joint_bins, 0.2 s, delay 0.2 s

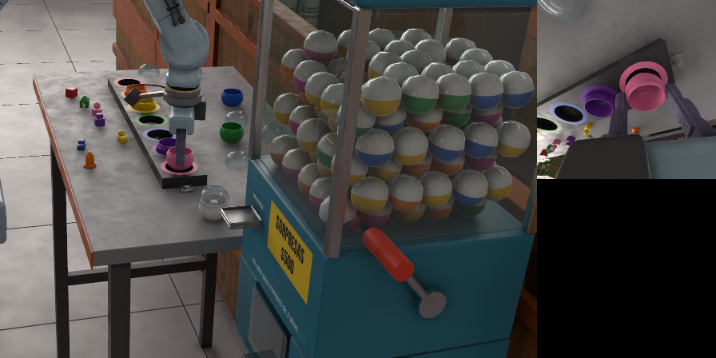R joints -9 35 -10 117 3 33 -2, 507 13 53, -1 0 -100, -26 -97 0, 48. Torso joints 541. Base. Camera 111 -1404 703, 34 83 -43, 94 -34 8

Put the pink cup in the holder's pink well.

128 130 129 128 129 126 128 199 128 128 128 128
